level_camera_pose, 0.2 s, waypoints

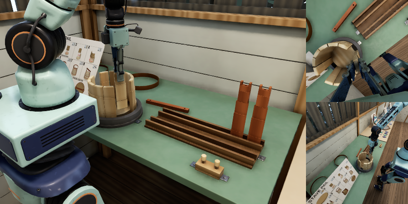R -134 336 895, -1 100 0, 48 0 -88, 14. Base. Camera 545, 0 45 89, 100 1 0
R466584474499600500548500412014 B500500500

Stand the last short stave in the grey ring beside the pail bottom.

R466589474500600500548500412000
